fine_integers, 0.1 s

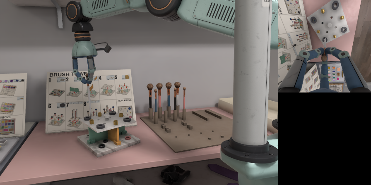R 475 492 254, 2 -5 -100, -83 56 -4, 3, tips 0 -10 146, 8 5 146, -9 5 146. Base. Camera -365 461 369, 96 -20 -20, -21 -98 -2
47524,49154,25359,14696,-27660,798,326,0,-976,14598,804,456,14612,-864,482,14616,0,0,0

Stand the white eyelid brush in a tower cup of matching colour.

47244,48482,25259,14698,-27662,796,0,0,13,14058,-527,-330,13755,438,-227,13789,-4,-6,-1
